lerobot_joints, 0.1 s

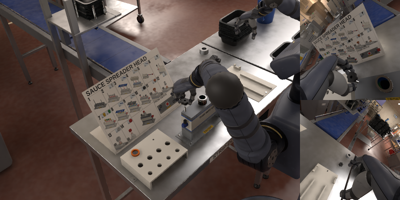R joints 125 76 -88 113 88 -92 42, 460 -359 246, 0 1 -100, 100 -8 0, 71, tips 15 4 125, 24 90 125, 6 90 126, -10 40 66, -21 39 60. L joints 170 23 -144 128 108 -51 90, 432 142 194, 1 -1 -100, -97 -24 -1, 26, tips 14 -24 124, 25 -65 126, 6 -66 125, -10 -42 56, -22 -41 51. Torso joints 624. Base. Camera -195 908 1070, 55 -51 -66, -73 -68 -9
{"right_j1.pos": 125.3, "right_j2.pos": 75.8, "right_j3.pos": -87.7, "right_j4.pos": 113.4, "right_j5.pos": 87.9, "right_j6.pos": -92.4, "right_j7.pos": 41.7, "right_grip.pos": 74, "right_thumb_x.pos": 14.7, "right_thumb_y.pos": 3.8, "right_thumb_z.pos": 124.5, "right_index_x.pos": 23.7, "right_index_y.pos": 89.7, "right_index_z.pos": 125.4, "right_middle_x.pos": 6.3, "right_middle_y.pos": 90.0, "right_middle_z.pos": 125.8, "right_ring_x.pos": -9.9, "right_ring_y.pos": 40.1, "right_ring_z.pos": 65.7, "right_little_x.pos": -21.5, "right_little_y.pos": 38.8, "right_little_z.pos": 59.6, "left_j1.pos": 170.1, "left_j2.pos": 22.6, "left_j3.pos": -143.8, "left_j4.pos": 127.9, "left_j5.pos": 108.0, "left_j6.pos": -50.8, "left_j7.pos": 89.7, "left_grip.pos": 27, "left_thumb_x.pos": 14.0, "left_thumb_y.pos": -24.5, "left_thumb_z.pos": 124.4, "left_index_x.pos": 24.9, "left_index_y.pos": -64.6, "left_index_z.pos": 126.1, "left_middle_x.pos": 6.0, "left_middle_y.pos": -65.6, "left_middle_z.pos": 124.9, "left_ring_x.pos": -9.7, "left_ring_y.pos": -42.0, "left_ring_z.pos": 56.3, "left_little_x.pos": -21.8, "left_little_y.pos": -41.4, "left_little_z.pos": 51.1, "t1.pos": 623.6, "forward.pos": 0.0, "left.pos": 0.0, "turn_left.pos": 0.0}

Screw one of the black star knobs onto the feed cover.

{"right_j1.pos": 125.3, "right_j2.pos": 76.0, "right_j3.pos": -87.8, "right_j4.pos": 113.6, "right_j5.pos": 87.8, "right_j6.pos": -92.3, "right_j7.pos": 41.6, "right_grip.pos": 74, "right_thumb_x.pos": 14.8, "right_thumb_y.pos": 3.5, "right_thumb_z.pos": 124.5, "right_index_x.pos": 23.8, "right_index_y.pos": 90.1, "right_index_z.pos": 125.1, "right_middle_x.pos": 6.3, "right_middle_y.pos": 90.3, "right_middle_z.pos": 125.8, "right_ring_x.pos": -9.9, "right_ring_y.pos": 40.2, "right_ring_z.pos": 65.9, "right_little_x.pos": -21.4, "right_little_y.pos": 39.1, "right_little_z.pos": 59.7, "left_j1.pos": 169.3, "left_j2.pos": 23.8, "left_j3.pos": -142.2, "left_j4.pos": 128.8, "left_j5.pos": 106.8, "left_j6.pos": -54.1, "left_j7.pos": 92.5, "left_grip.pos": 11, "left_thumb_x.pos": 16.2, "left_thumb_y.pos": -40.5, "left_thumb_z.pos": 120.4, "left_index_x.pos": 22.3, "left_index_y.pos": -54.7, "left_index_z.pos": 123.1, "left_middle_x.pos": 5.5, "left_middle_y.pos": -59.7, "left_middle_z.pos": 122.5, "left_ring_x.pos": -9.8, "left_ring_y.pos": -42.2, "left_ring_z.pos": 56.1, "left_little_x.pos": -21.5, "left_little_y.pos": -41.4, "left_little_z.pos": 51.0, "t1.pos": 624.0, "forward.pos": 0.1, "left.pos": 0.0, "turn_left.pos": 0.0}
